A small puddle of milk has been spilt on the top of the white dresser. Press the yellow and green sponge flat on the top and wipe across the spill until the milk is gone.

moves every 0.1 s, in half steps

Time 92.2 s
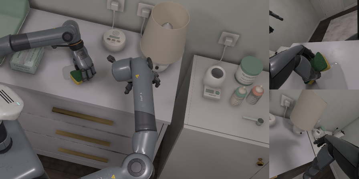C556 R539798456500600500584501555096t517487622i529606624m506607625r482607621e532761354 L477845499501600500437501578040t517482624i526425625m506426625r485428621e383808490

L458510554e482478501
L458510554r500501500
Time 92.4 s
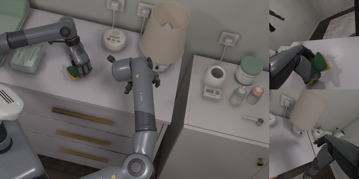C556 R539798456500600500584501555096t517487622i529606624m506607625r482607621e533761355 L473845505501600500437501578040t517482624i526425625m506426625r485427622e381806490

L458512554
L456512554
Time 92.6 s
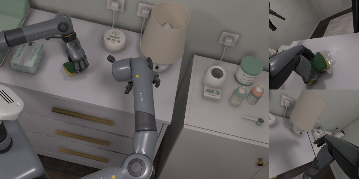C556 R540798456500600500584501555096t517487622i529606624m506607625r482607621e533761355 L468845510501600500437501578040t517482624i526425625m506426625r485426622e379805489

L454510550r500502499
L449510530
